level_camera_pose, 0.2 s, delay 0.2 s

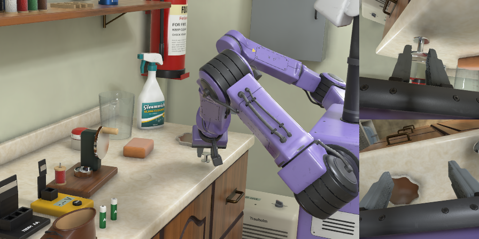R 164 429 1783, 0 100 0, -38 0 -92, 94. L 98 512 1648, -2 67 74, -100 0 -3, 27. Camera 561, 1 25 97, 100 -4 0
R541607696500600500462500408094 L524628662498567574400500497027

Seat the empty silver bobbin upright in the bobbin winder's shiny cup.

L504625645498567574400500497023
